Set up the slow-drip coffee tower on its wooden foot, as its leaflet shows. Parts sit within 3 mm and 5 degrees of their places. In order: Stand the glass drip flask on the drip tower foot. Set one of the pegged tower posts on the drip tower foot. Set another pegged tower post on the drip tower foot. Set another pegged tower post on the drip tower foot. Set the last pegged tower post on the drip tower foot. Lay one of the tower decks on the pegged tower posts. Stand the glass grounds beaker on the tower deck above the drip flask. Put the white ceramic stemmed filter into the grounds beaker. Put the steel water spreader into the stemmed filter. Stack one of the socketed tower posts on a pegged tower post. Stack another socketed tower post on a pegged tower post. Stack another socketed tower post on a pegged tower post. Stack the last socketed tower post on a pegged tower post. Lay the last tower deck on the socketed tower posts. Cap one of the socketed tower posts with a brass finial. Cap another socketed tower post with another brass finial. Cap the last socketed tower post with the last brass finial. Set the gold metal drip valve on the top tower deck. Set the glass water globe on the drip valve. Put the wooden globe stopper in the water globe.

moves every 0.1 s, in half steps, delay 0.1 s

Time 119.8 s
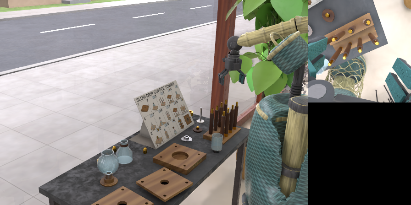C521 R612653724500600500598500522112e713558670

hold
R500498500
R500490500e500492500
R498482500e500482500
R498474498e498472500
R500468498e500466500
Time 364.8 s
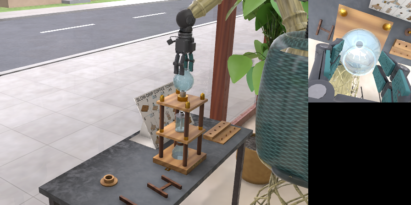C521 R536609638500600500558500581076e634490672

R502486500
R502462500
R502452504e526496505
R504462508
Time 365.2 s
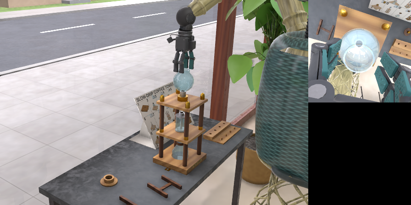C521 R536605639499600500558500582075e636489671

R508478529
R519492555
R526498570500500498463e544520537
R530502574e544524539
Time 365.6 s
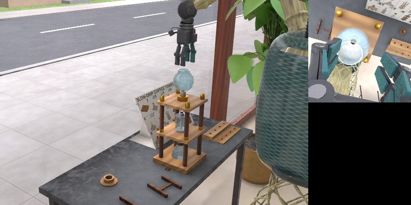C521 R538600645499600500558500582075e643490675

R524512565500500500500e536520534
R519526553e522518527
R517548547e509520527
R517570551e500528530
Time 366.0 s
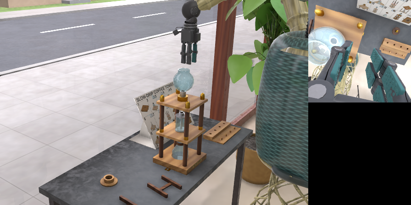C521 R544603660500600499558501582038e650495683

R519584555e494530534
R521592553e492534536
R521590551e490534533
R519590551e488536531
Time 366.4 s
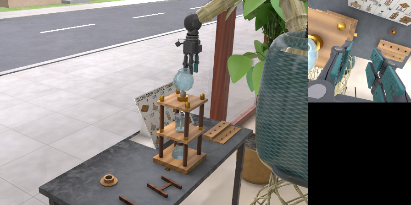C521 R548620672500600500558500582038e650502690

R519588551e486536531
R521590553e486538533
R519588553e486540531
R519590551e484542531
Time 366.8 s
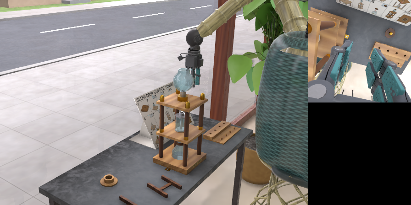C521 R552641684500600500558500582038e647511698

R519588551e484544531
R521588553e484544531
R521588553e484546529
R519590551e482550529
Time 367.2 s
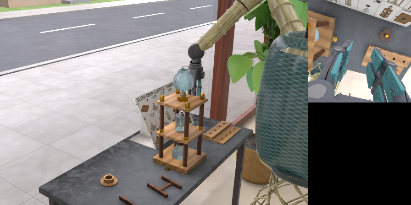C521 R556661696500600500558500582038e644521706

R519590553e482552529
R519590553e484554529
R519588553e484556527
R521588551e485558525
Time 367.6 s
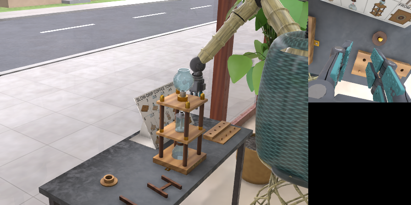C521 R561681708500600500558500582038e640533712

R521588551e487560525
R519588551e487562525
R515582545e487558521
R514574537e485554517
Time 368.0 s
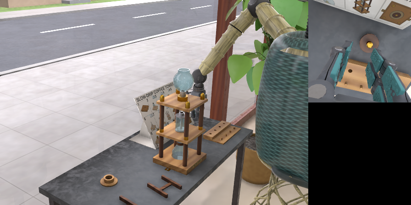C521 R565701720500600500558500582038e637547718

R509556525e487542511
R503536510
R500518500
R500506498
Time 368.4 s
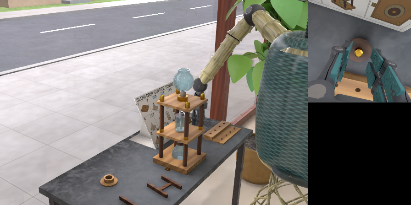C521 R567715726500600500558500582038e634557721

hold
hold
hold
hold
hold
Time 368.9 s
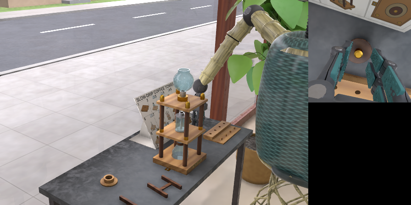C521 R568716725500600500558500581038e633557721

R498498498
hold
hold
hold
R500510498
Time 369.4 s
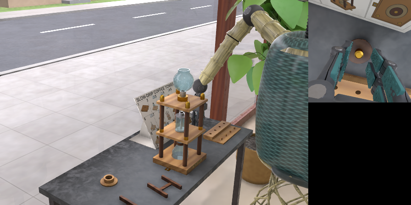C521 R567716725500600500558500581038e633557721

R502522496
R500524498
R500520498
R500514498
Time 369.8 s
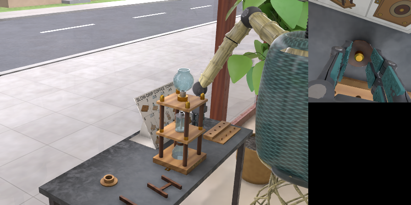C521 R567720725500600500558500581038e631560721

R500508498
R500504498
hold
hold
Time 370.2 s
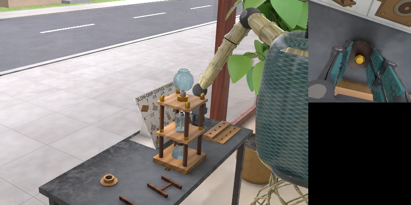C521 R567722725500600500558500582038e629561721

R500498500500500500462
hold
hold
hold
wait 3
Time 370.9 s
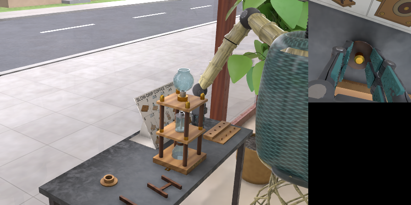C521 R568722725500600500558500582028e629561721

hold
R498496498
R496472494e514484499
R495444486e524464495
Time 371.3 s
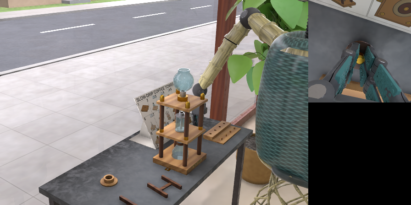C521 R567721725500600500558500582013e629561721

R488420471e521444487
R480408459e515434481
R477404451e511432477
R475406448e509434474
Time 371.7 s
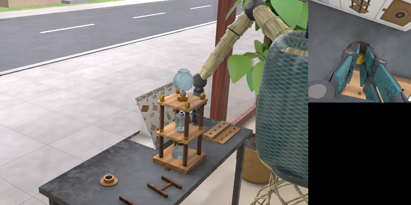C521 R564703718499600500558500581013e634549719

R475408447e509438474
R475410447e511442475
R473408444e514444473
R475408445e514446471
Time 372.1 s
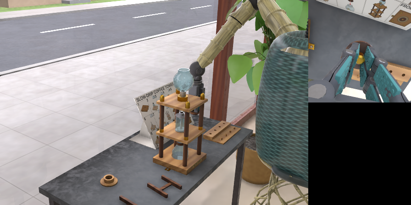C521 R559683706499600500558500582013e636535713

R475408447e512448471
R473408446e512450471
R475410447e514452471
R475408447e514454469
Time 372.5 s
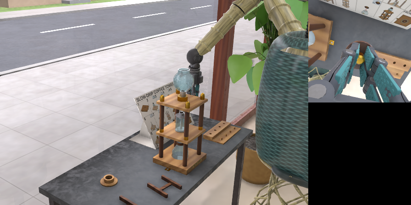C521 R554662694500600500558500582013e639523706

R475406445e512456469
R473408444e512458469
R473410446e510460469
R475412448e510462469
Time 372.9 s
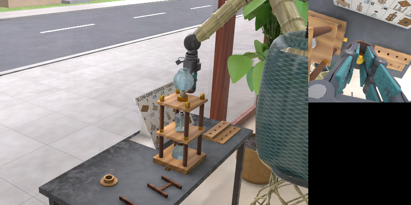C521 R548642682500600500558500582013e642512698

R475410448e510464469
R475410447e508466468
R475408447e506466466
R475410447e504466466
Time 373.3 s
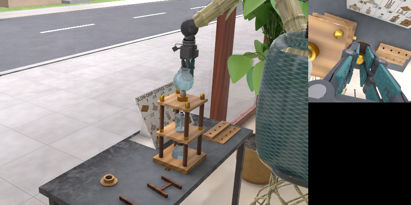C521 R543622671500600500558500582013e644503691

R475412447e502468466
R475414448e500470466
R477426455e500476470
R480442459e493480474
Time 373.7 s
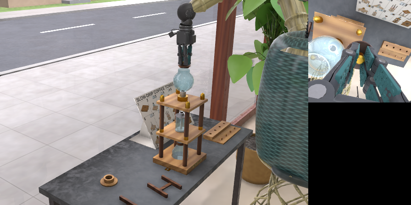C521 R537602659500600500558500582013e645496683

R477458451e483482473
R473474440e470482468
R471490440e464486470
R475500448e467490476
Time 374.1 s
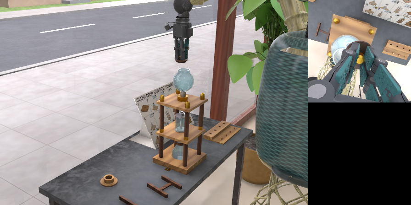C521 R532594648500600500558500582013e641491676

R488512471e477498489
R496518492
R500514500
hold
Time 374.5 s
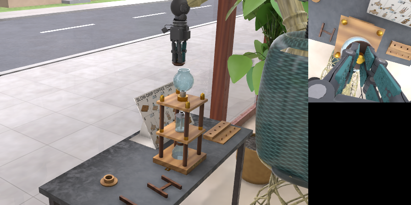C521 R530597642500600500558500582013e635490673

hold
hold
hold
hold
